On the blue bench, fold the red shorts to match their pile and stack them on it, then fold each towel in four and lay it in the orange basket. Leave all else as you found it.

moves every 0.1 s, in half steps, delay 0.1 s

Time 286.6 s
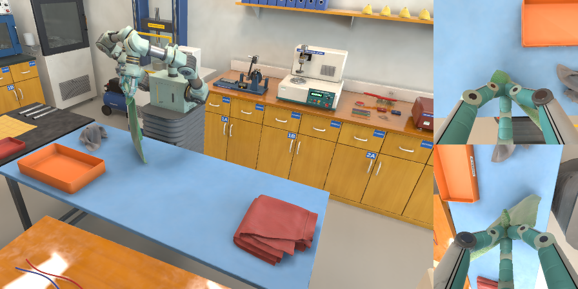C530 R385634647488596476582523553004t500490647i509506646m492505647e345598709 L403633595487595473401485496000t500505646i504497646m488493646e471604637

hold
hold
hold
hold
hold
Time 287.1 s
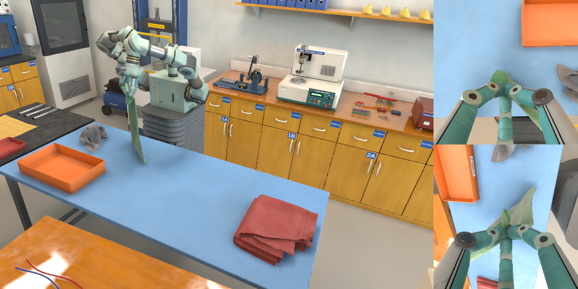C530 R385633647488596476581523553004t500490647i509506646m492505647e345598709 L403633595487595473401485496000t500505646i504497646m488493646e471604637

hold
hold
hold
hold
hold
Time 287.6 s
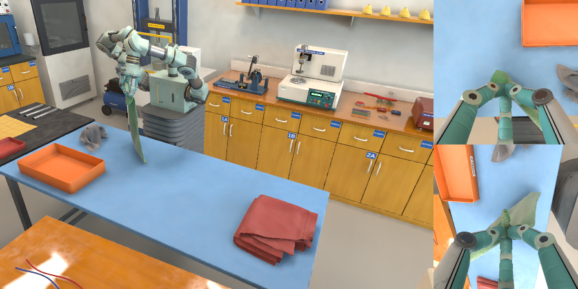C530 R385633647488596476581523553004t500490647i509506646m492505647e345598709 L403633595487595473401485496000t500505646i504497646m488493646e471604637

hold
hold
hold
hold
hold
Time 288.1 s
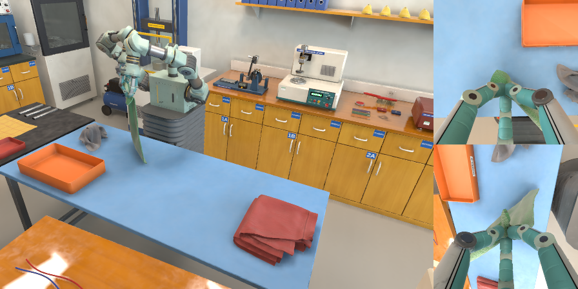C530 R385633647488596476581523553004t500490647i509506646m492505647e345598709 L403633595487595473401485496000t500505646i504497646m488493646e471604637

hold
hold
hold
hold
hold
